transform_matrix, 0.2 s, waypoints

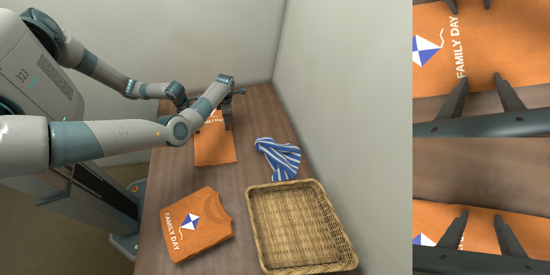R 652 114 19, 0 0 -100, -20 -98 0, 55. L 496 147 22, 22 -5 -97, -20 -98 0, 55. Base. Camera 457 -519 764, 7 61 -79, 96 -27 -12
right matrix: 0.980 -0.201 -0.001 0.652 -0.201 -0.980 -0.001 0.114 0.000 0.001 -1.000 0.019; gripper: 0.055
left matrix: 0.955 -0.201 0.219 0.496 -0.196 -0.980 -0.047 0.147 0.224 0.002 -0.975 0.022; gripper: 0.055
base: 0.000 0.000 0.000

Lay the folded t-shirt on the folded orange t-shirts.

right matrix: 0.980 -0.198 -0.001 0.652 -0.198 -0.980 0.000 0.115 -0.001 0.000 -1.000 0.014
left matrix: 0.955 -0.201 0.220 0.496 -0.196 -0.980 -0.047 0.147 0.224 0.002 -0.974 0.018
